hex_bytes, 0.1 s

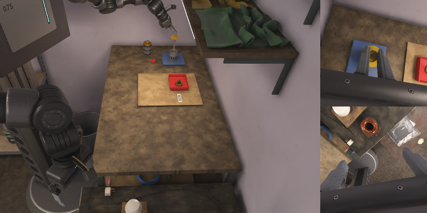R -208 645 365, 0 100 0, -42 0 -91, 110. L 124 723 1477, 62 78 4, 6 0 -100, 15. Base. Camera 929, 3 68 73, 100 -4 0

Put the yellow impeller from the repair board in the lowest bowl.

8008008008008008000007D580C833800800800FFC800800800
